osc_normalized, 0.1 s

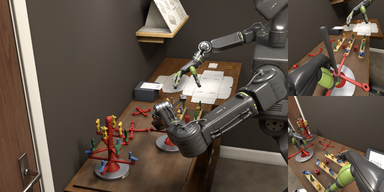R 410 -310 163, -19 58 -79, 95 31 0, 96, tips 15 -12 123, 21 106 124, 4 106 125, -13 107 122, -28 104 102. L 415 22 87, -32 -32 -89, -71 71 0, 10, tips 15 -29 124, 15 -64 125, 7 -45 63, -11 -43 56, -22 -42 51. Base. Camera 82 1457 926, 27 -87 -42, -96 -29 -3

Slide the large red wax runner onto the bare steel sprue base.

[0.000, 0.000, 0.000, 0.000, 0.000, 0.000, -1.00, 0.000, 0.000, 0.000, 0.000, 0.000, 0.000, 0.000, 0.000, 0.000, 0.000, 0.000, 0.000, 0.000, 0.000, 0.000, 0.000, 0.000, -0.016, 0.000, 0.000, 0.000, 1.00, 0.000, 0.000, 0.000, 0.000, 0.000, 0.000, 0.000, 0.000, 0.000, 0.000, 0.000, 0.000, 0.000, 0.000, 0.000, 0.000, 0.000, 0.000]
